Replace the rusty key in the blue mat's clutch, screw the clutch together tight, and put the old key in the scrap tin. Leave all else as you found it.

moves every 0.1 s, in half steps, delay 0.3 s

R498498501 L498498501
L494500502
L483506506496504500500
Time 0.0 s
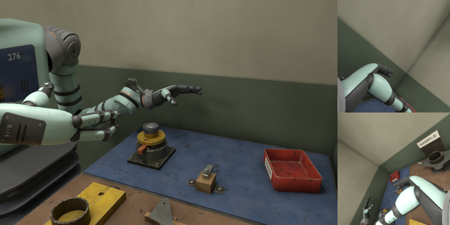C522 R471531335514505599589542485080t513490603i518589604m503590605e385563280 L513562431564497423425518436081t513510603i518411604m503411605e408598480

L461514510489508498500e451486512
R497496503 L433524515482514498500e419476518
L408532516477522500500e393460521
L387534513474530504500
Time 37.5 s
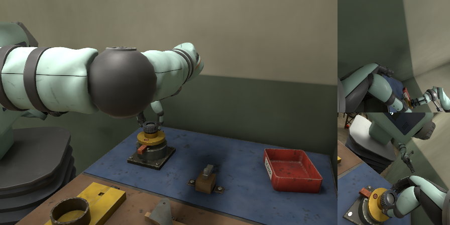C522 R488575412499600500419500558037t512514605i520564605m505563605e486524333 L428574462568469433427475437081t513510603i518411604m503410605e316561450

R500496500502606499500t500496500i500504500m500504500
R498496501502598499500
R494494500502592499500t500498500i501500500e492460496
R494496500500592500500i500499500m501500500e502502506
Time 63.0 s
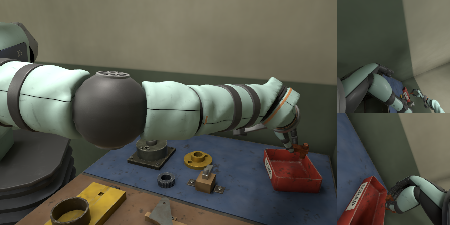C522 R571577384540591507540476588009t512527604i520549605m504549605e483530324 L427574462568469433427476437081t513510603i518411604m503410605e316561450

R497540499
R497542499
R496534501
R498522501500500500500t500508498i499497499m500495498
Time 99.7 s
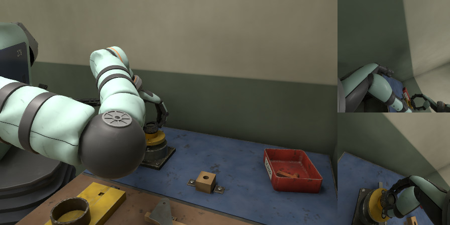C522 R488575412500600500587500549037t512514605i520565606m505564606e481544329 L427574462568469433427475437081t513510603i518411604m503410605e316561450

R500496500502388499500t501496500
R498496501502390499500i500502500
R498496501502390499500m500500499e511502534
R498498501500390500500t501504500i500498500m500497500
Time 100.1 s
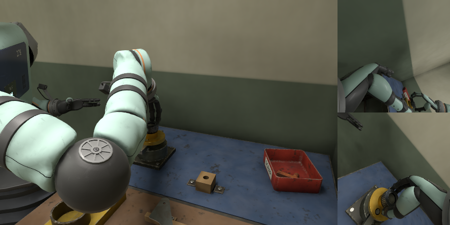C522 R487575412500600499527501596044t512511605i520568606m505568606e477549319 L427574462568469433427476437081t513510603i518411604m503410605e316561451

R498496501500390500500t500505500i500496500m500495500
R498496501501398502500i500495500m500495500
R498496501500432500500t500504500i500495500m500495500
R496496501500480500500t500501500i500499500m500499500
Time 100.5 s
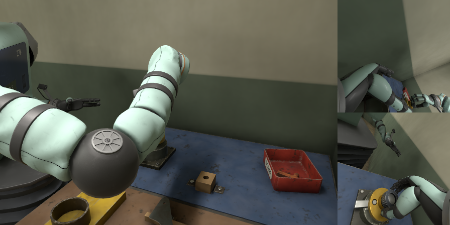C522 R488575412500600500446500584044t513511605i520569606m505568605e479549325 L427574462568469433427476437081t513510603i518411604m503410605e316561450

R496496500499540498500t500508499i499496499m500497499e490518474
R497498497499588498500t501517496i499493498m500494498
R497498497500606500500t503523494i499491498m500491497
R497496497500610500500t504521495
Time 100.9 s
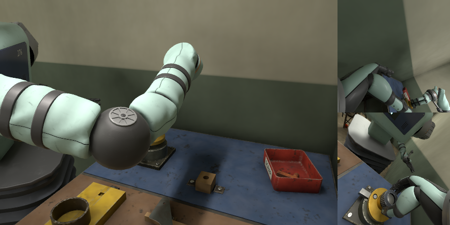C522 R488575412500600500421500561038t513513605i520564606m505564605e482545335 L428574462568469433427475437081t513510603i518411604m503410605e316561450

R496496500502612499500t504522495i499488498m500489497e483502449
R496496500502612499500t504521495
R496496500502610499500t504520495e500492494
R496496500502610499500t505519495i498489498m500490497
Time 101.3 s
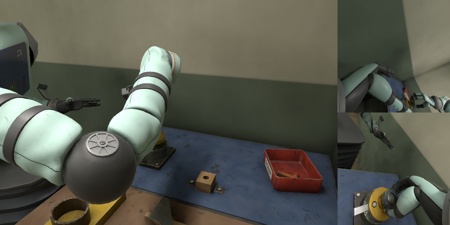C522 R488575412500600499487501599034t511517604i520564605m505564605e478548322 L427574462568469433427476437081t513510603i518411604m503410605e316561450

R496496501502612499500t504517496i498490498m500491498
R496496501502604499500t503512498i499493499m500493499
R496494501501568497500t500504500i500497500m500498500
R496496501501522497500t499500500i501500500m500501500
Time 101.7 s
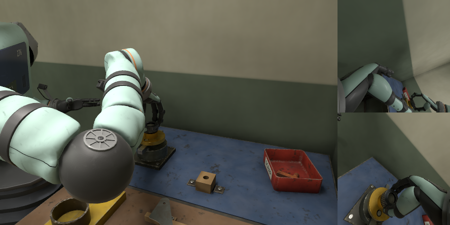C522 R488575412499600499565501576034t511517604i520564605m505563605e478546320 L427574462568469433427476437081t513510603i518411604m503410605e316561450

R496496500500462500500t500499500i500501500m500502500
R497496499500414500500i500502500m500502500e475534445
R499498498500394500500t500498500i500503500m500502500
R499498498502390499500t500495500i500504500m500504500
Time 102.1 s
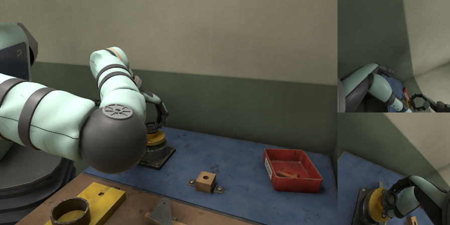C522 R487575412500600500587500549037t510514605i521564605m505564605e482542328 L427574462568469433427475437081t513510603i518411604m503410605e316561450

R500496500502390499500t501495500e491510486
R498496501501390502500t501497500i500501500
R498496501501390502500t501499500m501500500
R500496500502390499500t501504500i499497500m500497500e518500553
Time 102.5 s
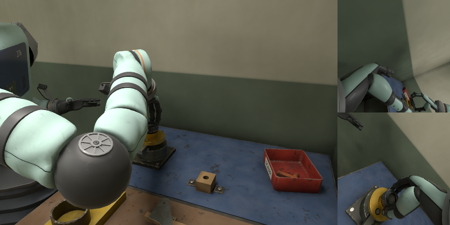C522 R487575412500600499526501596044t511512605i521568605m505568605e478547318 L427574462568469433427476437081t513510603i518411604m503410605e316561451

R498496501502390499500t501506500i499495500m500495500
R496496501500396500500i500495500m500495500
R496496501500432500500t500504500i500495500m500495500
R497496499500472500500i500499500m500499500
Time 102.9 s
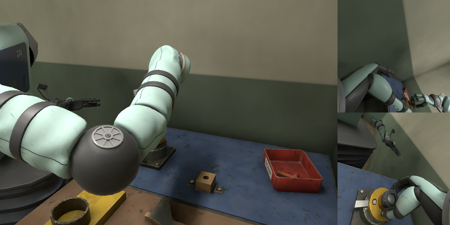C522 R488575412500600500446500584044t512511605i520567605m506568605e480547325 L428574462568469433427476437081t513510603i518411604m503410605e316561451

Rt500512498i499496499m500496499
R497498499t501520495i499492498m500493497
Rt501522494i499490498m500491497
Rt501522494i499489498m500489497
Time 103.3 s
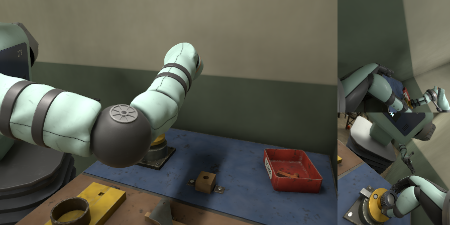C522 R488575412499600501417499555037t513514605i520564605m505564605e483544335 L427574462568469433427476437081t513510603i518411604m503410605e316561450

R496496501499508498500
R496496501499542498500
R497498499500580500500t500521495m499490498
R497498499500598500500t500520496i499492499m499492498e477520434
